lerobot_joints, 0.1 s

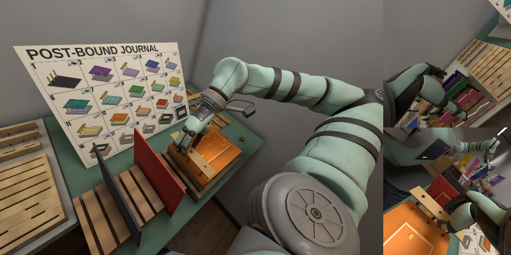R joints 105 119 -80 134 -51 75 94, 339 -248 133, -8 14 -99, -3 99 14, 23, tips 14 23 104, 18 58 105, 3 58 105. L joints 91 105 -31 134 131 -105 92, 431 270 233, 0 0 -100, -100 0 0, 81, tips 13 10 103, 18 -89 104, 3 -90 105. Torso joints 112. Base. Head -44 32. Camera 221 -63 413, 42 -59 -69, -66 -72 22
{"right_j1.pos": 104.6, "right_j2.pos": 118.9, "right_j3.pos": -80.3, "right_j4.pos": 134.3, "right_j5.pos": -50.9, "right_j6.pos": 75.2, "right_j7.pos": 94.3, "right_grip.pos": 28, "right_thumb_x.pos": 13.8, "right_thumb_y.pos": 22.9, "right_thumb_z.pos": 104.4, "right_index_x.pos": 17.7, "right_index_y.pos": 58.3, "right_index_z.pos": 105.2, "right_middle_x.pos": 3.0, "right_middle_y.pos": 58.1, "right_middle_z.pos": 105.2, "left_j1.pos": 91.1, "left_j2.pos": 105.1, "left_j3.pos": -31.2, "left_j4.pos": 133.7, "left_j5.pos": 131.1, "left_j6.pos": -104.9, "left_j7.pos": 92.3, "left_grip.pos": 100, "left_thumb_x.pos": 12.7, "left_thumb_y.pos": 10.3, "left_thumb_z.pos": 103.3, "left_index_x.pos": 17.8, "left_index_y.pos": -89.0, "left_index_z.pos": 104.3, "left_middle_x.pos": 3.4, "left_middle_y.pos": -89.5, "left_middle_z.pos": 105.2, "t1.pos": 111.7, "forward.pos": 0.0, "left.pos": 0.0, "turn_left.pos": 0.0, "pan.pos": -44.2, "tilt.pos": 31.5}

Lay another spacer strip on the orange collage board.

{"right_j1.pos": 104.0, "right_j2.pos": 118.5, "right_j3.pos": -80.8, "right_j4.pos": 133.8, "right_j5.pos": -51.1, "right_j6.pos": 75.7, "right_j7.pos": 92.4, "right_grip.pos": 10, "right_thumb_x.pos": 15.1, "right_thumb_y.pos": 41.0, "right_thumb_z.pos": 99.1, "right_index_x.pos": 17.3, "right_index_y.pos": 47.3, "right_index_z.pos": 102.2, "right_middle_x.pos": 3.3, "right_middle_y.pos": 51.4, "right_middle_z.pos": 103.1, "left_j1.pos": 91.1, "left_j2.pos": 105.1, "left_j3.pos": -31.2, "left_j4.pos": 133.7, "left_j5.pos": 131.1, "left_j6.pos": -104.9, "left_j7.pos": 92.3, "left_grip.pos": 100, "left_thumb_x.pos": 12.7, "left_thumb_y.pos": 10.3, "left_thumb_z.pos": 103.3, "left_index_x.pos": 17.8, "left_index_y.pos": -89.0, "left_index_z.pos": 104.3, "left_middle_x.pos": 3.4, "left_middle_y.pos": -89.5, "left_middle_z.pos": 105.2, "t1.pos": 111.7, "forward.pos": 0.1, "left.pos": 0.1, "turn_left.pos": 0.0, "pan.pos": -44.2, "tilt.pos": 31.5}
